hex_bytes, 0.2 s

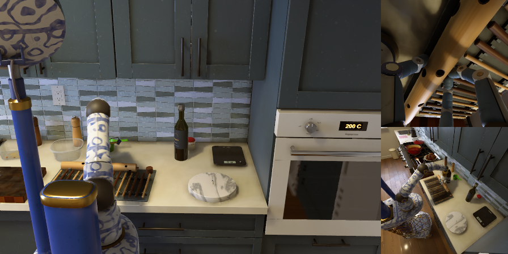R -422 868 1568, 0 99 -15, -4 -15 -99, 29, tips 0 -37 147, 3 14 140, -10 14 140. Base. Camera 906, 1 38 92, 100 -1 0

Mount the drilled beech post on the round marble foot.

7FD81D75C800800800E628008187FC8437DA8477BF7F283C800800800
